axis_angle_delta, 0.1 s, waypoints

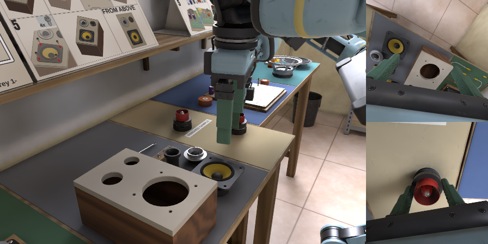R 500 -150 822, 0 0 -100, 1 -100 0, 59. L 447 300 1034, 0 0 -100, 0 100 0, 110. Base. Camera 373 756 1250, 30 -85 -43, -95 -32 -2

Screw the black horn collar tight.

right position: 0.1 0.0 -0.1; rotation: 0.00 0.00 -1.00 36.6; gripper: 4.9
left position: 0.0 0.0 0.0
base: 0.0 0.0 0.0
